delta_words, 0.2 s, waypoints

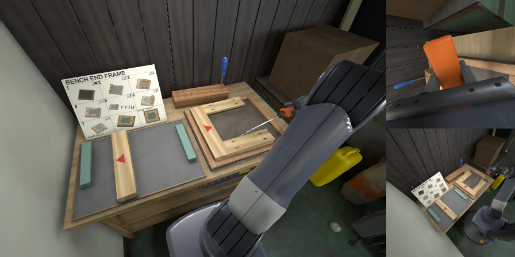R 454 531 585, -7 66 75, 45 69 -56, 42. Base. Head -20 49. Camera 680, 0 75 66, 100 0 0

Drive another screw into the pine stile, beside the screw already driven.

R right 2 down 17 near 16 tipnear 2 cw 2 tipleft 2 close 10 B500500500 E501499
